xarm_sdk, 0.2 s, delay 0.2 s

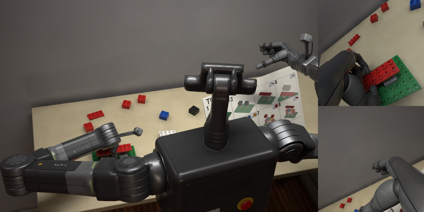R 370 -335 383, 51 74 -43, 82 -57 -1, 96, tips 15 -12 123, 21 106 124, 4 106 125, -13 107 122, -28 104 102. L 410 180 42, 0 -7 -100, -99 12 -1, 16, tips 18 -25 107, 17 -68 107, 6 -45 62, -10 -43 55, -22 -42 50. Base. Camera -701 433 1297, 69 -26 -67, -33 -94 3
right.set_servo_cartesian([370.1, -335.4, 383.4, -179.2, -64.4, 54.5])
right.set_gripper_position(850)
right.move_thumb(14.9, -12.0, 123.1)
right.move_index(21.1, 105.6, 124.2)
right.move_middle(3.9, 106.3, 125.3)
right.move_ring(-12.5, 106.7, 121.6)
right.move_little(-28.2, 104.4, 102.2)
left.set_servo_cartesian([410.3, 179.6, 42.3, -179.6, -4.0, -96.6])
left.set_gripper_position(140)
left.move_thumb(17.6, -25.3, 106.6)
left.move_index(17.2, -67.5, 107.5)
left.move_middle(6.1, -44.6, 62.4)
left.move_ring(-10.2, -43.3, 55.4)
left.move_little(-22.1, -42.1, 50.5)
base.move(0.0, 0.0, 0.0)

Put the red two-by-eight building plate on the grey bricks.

right.set_servo_cartesian([369.9, -335.2, 383.4, -179.1, -64.5, 54.4])
left.set_servo_cartesian([409.7, 179.2, 36.4, -179.7, -2.9, -97.6])
left.set_gripper_position(7)
left.move_thumb(17.9, -31.7, 104.0)
left.move_index(18.3, -60.4, 104.9)
left.move_middle(6.1, -44.6, 62.3)
left.move_ring(-10.4, -42.7, 55.6)
left.move_little(-21.4, -41.7, 50.8)
base.move(-0.2, 0.2, 0.0)
